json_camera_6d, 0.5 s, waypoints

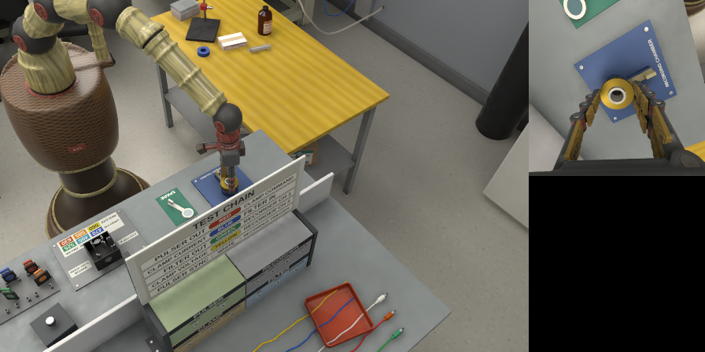R -110 15 1529, -3 62 78, -20 -77 61, 56. Base. Camera 1261, 4 -63 -78
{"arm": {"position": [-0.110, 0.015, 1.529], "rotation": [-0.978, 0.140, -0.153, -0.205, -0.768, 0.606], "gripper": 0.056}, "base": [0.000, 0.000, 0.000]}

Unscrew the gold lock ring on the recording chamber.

{"arm": {"position": [-0.112, 0.013, 1.530], "rotation": [-0.263, 0.746, -0.612, -0.964, -0.233, 0.130], "gripper": 0.046}, "base": [0.000, 0.000, 0.000]}
